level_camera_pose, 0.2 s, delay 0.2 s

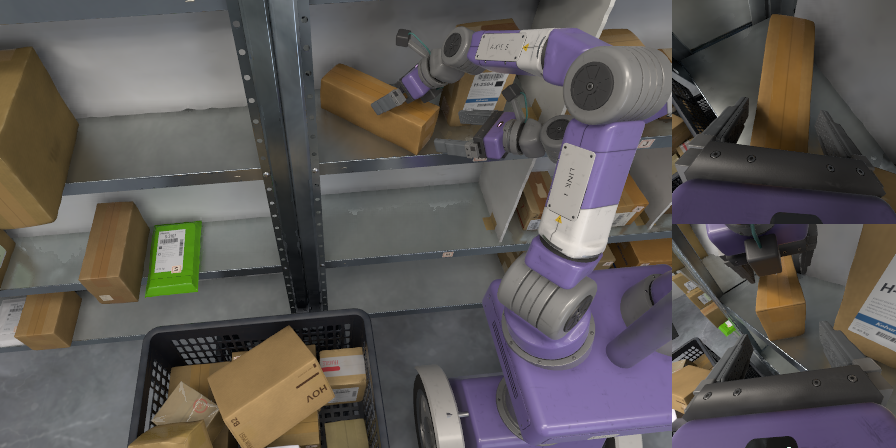R 237 708 742, -73 41 55, 60 -1 80, 94. L 114 686 834, -51 76 41, 63 0 78, 94. Camera 1666, -1 81 58, 100 1 0
R559677436427541555560499580094 L528671458449576541563500578094

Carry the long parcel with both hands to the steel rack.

R574675427432553551560500580094 L540662442449576540563500578094
